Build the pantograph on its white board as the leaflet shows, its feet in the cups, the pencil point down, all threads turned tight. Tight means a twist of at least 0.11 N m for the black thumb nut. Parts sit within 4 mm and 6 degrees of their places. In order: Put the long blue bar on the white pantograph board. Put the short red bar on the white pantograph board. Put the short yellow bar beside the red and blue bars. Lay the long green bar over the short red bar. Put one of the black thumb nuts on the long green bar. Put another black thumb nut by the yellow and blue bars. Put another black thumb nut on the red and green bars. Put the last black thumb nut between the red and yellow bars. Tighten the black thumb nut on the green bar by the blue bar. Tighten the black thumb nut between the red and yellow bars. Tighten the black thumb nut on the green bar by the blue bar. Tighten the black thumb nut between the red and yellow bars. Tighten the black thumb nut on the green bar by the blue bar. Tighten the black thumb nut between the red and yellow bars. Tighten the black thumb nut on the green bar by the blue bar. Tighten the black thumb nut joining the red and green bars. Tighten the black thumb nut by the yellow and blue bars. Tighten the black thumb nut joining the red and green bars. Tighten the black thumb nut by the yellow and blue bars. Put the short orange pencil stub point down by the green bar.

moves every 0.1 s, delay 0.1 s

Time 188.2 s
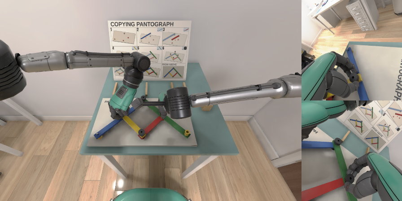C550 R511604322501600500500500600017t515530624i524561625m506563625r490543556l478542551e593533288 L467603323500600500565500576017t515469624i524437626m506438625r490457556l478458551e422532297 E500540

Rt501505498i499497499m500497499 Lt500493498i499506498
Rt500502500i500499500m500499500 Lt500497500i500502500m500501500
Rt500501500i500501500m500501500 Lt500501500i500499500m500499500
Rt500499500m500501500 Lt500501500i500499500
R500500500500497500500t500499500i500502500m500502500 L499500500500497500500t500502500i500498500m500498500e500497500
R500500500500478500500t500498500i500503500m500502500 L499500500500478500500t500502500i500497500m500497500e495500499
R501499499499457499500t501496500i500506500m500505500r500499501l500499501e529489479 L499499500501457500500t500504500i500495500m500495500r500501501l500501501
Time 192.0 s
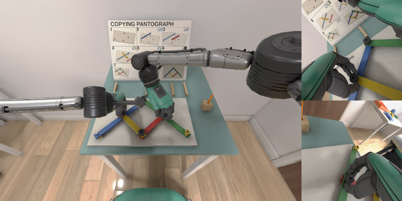C550 R511603322501600500562499421020t515529624i524563626m506564626r490540566l478539559e559532299 L467603322499600499503499400021t515471624i524436626m506435625r490460566l479461560e387540274 E500540

R500501500500522501500t501513496i499493498m499493497r500500499l500500499 L499500500499518500500t502484495i499508497m500507497
R500501500501541501500t503526490i498487495m499486494r500500497l501500497e518505498 L499500500500535500500i499509497r500500497
R500501500501552501500t503522492i498489496m499488495 L499500500500543499500t501485495i498510497m500506498r500500497l501500497
R500500500500554501500t503523491i498489495m500487494r500500497e533504494 L499500500500541499500t500482493i498511496m500507497e486489481
R501500499500554501500t503524490i497487495m500487494r500500497l501500498 L499500500500537499500t500479492i498512496m500509497r500500497
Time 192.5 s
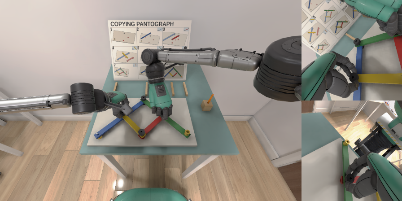C550 R511603322501600501519501402015t515532624i524561625m506563625r490540563l479539557e565534299 L467604322499600498465498406016t516468623i524436625m506437624r490460562l479461556e381538267 E500540

R501500500500554501500t503525490m500487494l500500498e543501487 L500500500500534499500t501477490i498514495m500510496r500500497l500500498
R500500500500555501500t504526489m499486494r500500497l500500498 L499500500500532499500t501475489i498515495m500511495l500500498
R500500500500555501500i497486495r500500497l500500498e545496479 L500500500500530500500r500499497l500499498
R501500499501554501500t504525490l500501498 L500500500500530500500t501476490i497514495
R501500499501554501500i497487495m500487494r500501497l500501498 L500500500500531500500t500483494i497510497m499507498l500499499
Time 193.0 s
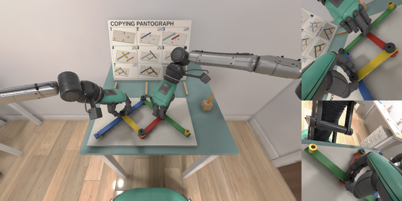C550 R511604322502600500431502428015t515532623i524561625m505562625r490540560l479539554e586534291 L466603322499600499419499441015t516467623i525437625m506437624r490460558l479461553e379534264 E500540

R500500499500552501500t503523491l500501498e533487477 L499500500500532499500t500487496i498508498m499505499r499499499l500499499
R500500500500549501500 L500500500500535499500t500488496i498508498
R499500500501545501500t503522492i498487496m501488495r500501499l500501499 L500500501500540500500t500486495r500499499l500499499
R499500500501541501500e509475490 L500500501500544500500t500489496i498508497m501504498r500498499l500499499
R499500500500536501500r500502499e503480495 L500500501500546500500t500487496i499509497m501505498
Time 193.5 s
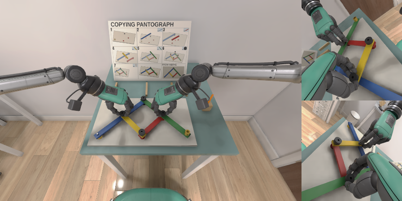C550 R511604321502600501401502515015t515532624i523561625m506563625r490541557l478541551e602525280 L467604323499600500400499505016t515467623i524436625m505437624r490458556l478459551e386538273 E500540

R500501499499534501500t503521492i498489496m500489495e503493496 L500500501500547500500t500482493i498512496m500508496
R500501499499534500500t503520492 L501500500500547500500t500486496i499509498m500506498
R500501499500536500500t503519493i498490496 L501500500500548500500t500483494i498510497m500507497e534501529
R499501500501538500500t503520493 L500500500500549500500t501479493i498512496m500509497
R499500501501540500500t504524491i498489496m499488495 L500500501500549500500t501477491i498513495m500510496
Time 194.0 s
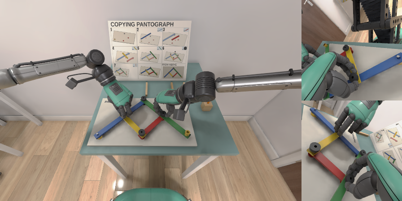C550 R511604321502600500423502564015t514531624i523560625m506563625r490543556l478541551e603524279 L467604323500600500429500571016t515468623i524437625m506437624r490457556l478458551e397539284 E500540

R499500501500540500500t504527490i498488496m499487495 L500500501500549500500t502476491i498514495m500511496e535497521
R500500501500540500500m499487494 L500500500500549501500t502477492
R500500501501541500500t507526490e474508520 L500500500501549501500t502478492i498513496
R500500501501541500500t509524491 L500501499501549501500t501479492i498512496m500509496e526493511
R500500501500540500500t510523492i498490496m500487494 L500500500500549500500t501483494i498509497m500507497e522483509
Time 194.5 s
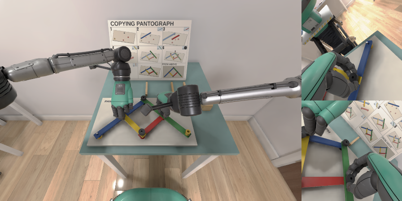C550 R511604321501600501489500599014t510532623i524559625m506563625r490543556l478541551e593531287 L467603323501600500516500599015t515468624i524438625m506438624r490457556l478458551e416537295 E500540

R500500500500538500500t511522493i498491497 L500500500500547500500t500490497i498506498m500504498
R500500500500526500500t512520493i498492497m500488495 L500500500500531500500t501491498i498505499m500503499
R500500500500512499500t514519494 L500500500500513501500e504495501
Rt517518494i498495498
Rt518517495m498488495 L500501500500500500500t501488497i499507498m500505499
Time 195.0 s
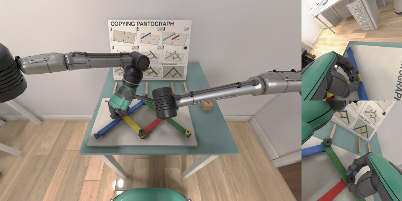C550 R511604322501600501532499595014t507532623i524558624m507564625r490543556l478541551e585534292 L467603323500600500565500576017t514469624i524437625m506437624r490457556l478458551e422533297 E500540

L500501500t501490497i499506498m500504499
Rt513513496i498495498m499491496 Lt501493498i499505499m500503499
Rt505505499i499498499m500496499 Lt500497499i500502499m500501499
Rt499500500i500499500m501500500 Lt500501500i500499500m500499500
Rt500499500i500501500m501501500 Lt500501500i500499500m500498500
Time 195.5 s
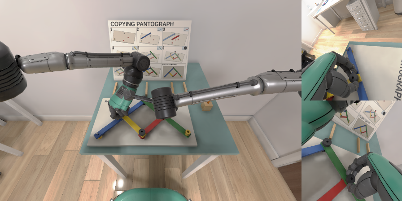C550 R511604322502600501531499595015t507532623i525560625m507564625r490543556l478541551e585534292 L467603323500600499565500576017t514469624i524437625m506437624r490457556l478458551e421533297 E500540

Rt500498500i500501500m501503500 L500500500500498500500t500502500i499498500m500498500
R500499500t501498500i500502500m500503500 L500500500500482500500t500502500i500497500m500497500
R501498500499500501500t502495500i500506500m500505500r500500501l500500501 L500499500501462500500t500504500i500495500m500496500
Rt505495501i499508500m499503500r500500503 L500499500501450500500t500504500i500496500e481506493
Rt506496501i499506500r500499504l501498505 L499499500500447500500r500501502l500501501
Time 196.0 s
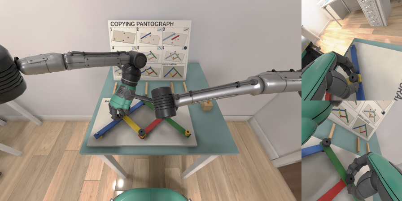C550 R511603321501600500532500595022t507528623i525563625m508568625r490543556l478541551e585534292 L467603323500600500544500590024t514472624i524433625m506433624r490457556l478458550e419535296 E500540

Rt505498501r500498507l500499503 L499499500500447499500m500499501r500502506l501502505e470503487
Rt504500501l501497504 L499500500500447499500t501501500r500502504l500502504
Rr499500503l501498503 L500499500500448499500r500501507l501501506e463501479
Rr500500502 L499499499500448500500r500501505
R500500499500499500500t501500500r500500502l500500502 L499499499500447500500l501500504e461497472
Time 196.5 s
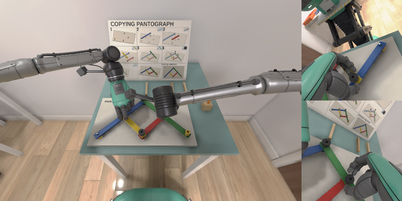C550 R511603322501600500532500595030t514524625i524569625m507569625r490541564l479538557e585534292 L467604323500600500455500589030t515475624i524430625m506431625r490459561l478461555e405536289 E500540

R500500499 L500499498500447499500r500500502l500500502
Rr500499501 L500499499500447499500
Rl500501501 L500500499501447499500r500500501l500500501e468492467
L500500499501449500500
L500499498501451500500
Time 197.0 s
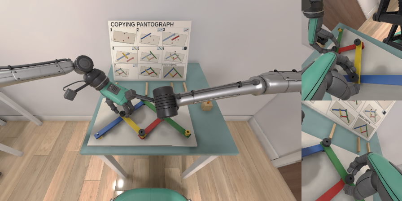C550 R511604321501600500531500595030t515524625i524569625m507569625r490540566l479538559e586534292 L467604323499600499402499517030t515475624i524430625m506431625r490460566l478461559e387535274 E500540

L501499498500455499500
L501499499500458499500
L501499499500470499500e496494493
L501499500500485500500
hold
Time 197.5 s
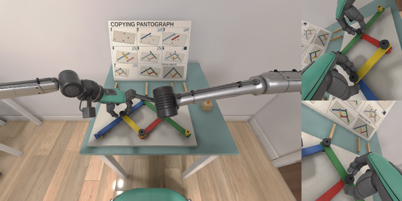C550 R511603322501600500531500595030t515524625i524569625m507569625r490540566l479539559e586534292 L467604323500600499415500447030t515475624i524430625m506431625r490460566l479461560e380530265 E500540

hold
Lm500501500
L500499499501500500500t500496500i500505500m500505500
hold
Li500505500m500505500
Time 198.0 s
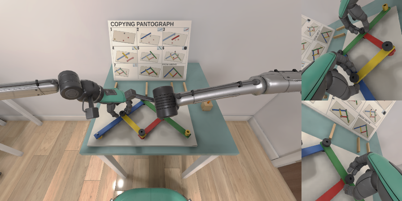C550 R511603321501600500531500595030t515524625i524569625m507569625r490540566l479539559e586534292 L467603322500600500417500444026t515474624i524433625m506433625r490460566l479461560e380530265 E500540

Lt500497500i500505500m500505500
Lt500497501i500504500m500501500
L500500500500502500500
L500500500500512500500t500494499i499504499m500505498
L500500500500523500500t502481493i498510496m499512495r500500497l500500498
L499501501500531500500t502478492i498512496m499513495l501500497
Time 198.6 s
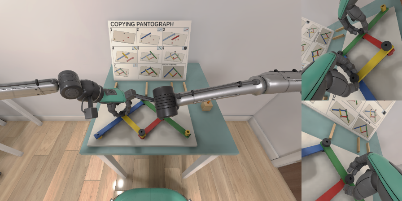C550 R511603321501600500531500595030t515524625i524569625m507569625r490540566l479539559e585534292 L467603323500600500412500453018t516470625i524437626m506437626r490460566l479461560e381530266 E500540

L499501501500536500500t501482494i499510497m500510496r500500497
L500500500500542500500t500479492i498512496m500512495r500500497l501499497
L500501500500548500500t500476491i498514496m500513495r500500497e521508526
L500501501500552500500t500474490i498514495m499514494l500500498
L500500501500554500500t500475490r500500497l500500498
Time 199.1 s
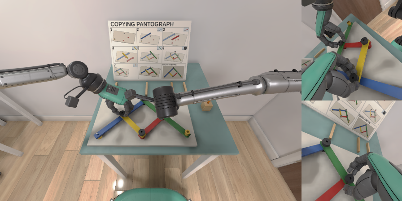C550 R511604322501600500531500595030t515524625i524569625m507569625r490540566l479539559e585534292 L467604323500600500402500521015t516469624i524439625m506438625r490460561l479460555e389534276 E500540

L500501501500555500500t500477491i498513496m500513495l500500498e537505534
L501501501500555500500t500479492i498511496m500512495r500499497l500499498
L501500501501550501500t500480493i498510497m500511496l500499498
L500500501501544501500t500482494i498509497m500510496e533498520
L500501500501541501500t499483494i498508497r499499499l500499498
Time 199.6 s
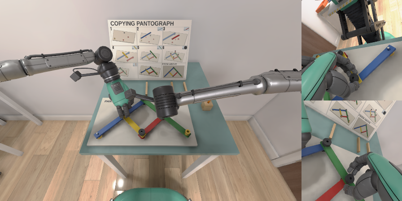C550 R511603321501600500531500595030t515524625i524569625m507569625r490540566l479539559e585534292 L467603323501600500450500587015t516469624i525439625m506438625r490459558l479459552e403536288 E500540

L500501500501540501500t498484495m500509497
L500501500500540501500m499508497r500499499e525496512
L500500501500540501500t496482494r500499499
L499500501501540501500t495480493i498511497
L499500500501538501500t495479493i498512496r500499499
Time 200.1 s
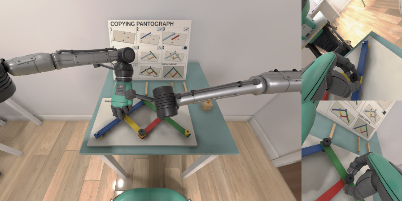C550 R511603321501600500531500595030t515524625i524569625m507569625r490540566l479539559e585534292 L468603323501600500518500598016t519470624i524437626m506441625r490458556l478458551e416534295 E500540

L499500500501525501500i498514496e510494503
Lt494481493i498514495m501505498
L499500500500502500500t493482493
Lt492483494i498513496m501504499
L499500501
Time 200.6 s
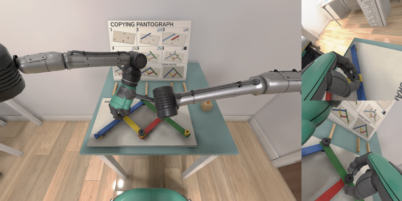C550 R511604322501600500531500595030t515524625i524569625m507569625r490540566l479539559e585534292 L468604323500600500552499585014t519468624i525437626m505442624r490457556l478458550e420533296 E500540

hold
L499500501500501500500t491485494i497512496m501503498
L499500500500506500500t491486495i497511496m501503499
L499500500501513500500t491487495m501502499
L499500500501517500500t491485494i498512496
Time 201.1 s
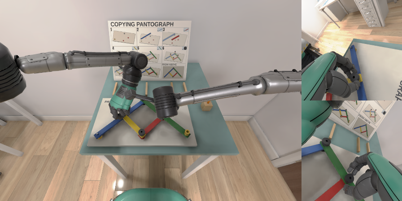C550 R511603321501600500531500595030t515524625i524569625m507569625r490540566l479539559e585534292 L468604323500600500557500582015t518469624i524437626m506442625r490457556l478458550e421533297 E500540

L499500501501516500500t491482494i498513496m501503499
L499500501500510500500t491480493i498515495
Lt493478492i498516495m500503499
L498500502501501500500t501483494i498515495
Lt502486496i498513496m500501500
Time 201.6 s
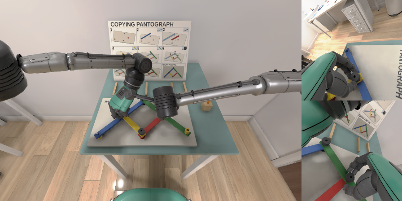C550 R511603322501600500531500595030t515524625i524569625m507569625r490540566l479539559e585534292 L468604322501600500571500571010t510466623i524436626m506444624r490457556l478458550e422532297 E500540

Lt502489497m501499501
Lt502490497i498512497
Rt500497500i500503501m499503500 Lt502493498i499508498
Rt500493500i500507501m499507500 Lt500497499i499503499m499500500
Ri500507500 L498501502500500500500t499500500i500500499
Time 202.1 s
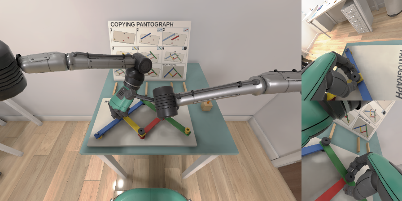C550 R511603322501600500531500595035t515522625i524572626m506572625r490540566l479539559e585534292 L468603322501600500571500570012t511467623i525436626m506444624r490457556l478458550e421532297 E500540

Rm500504500 Lt499501500i500499500m500499500
Lt500501500i500498500m500497500
Lt500502500i500498500m501496500
L499500501t501506500i500495500m500490501r500501501l500501501
L499499501t503512500i500491499m501481501r500501502l501503503
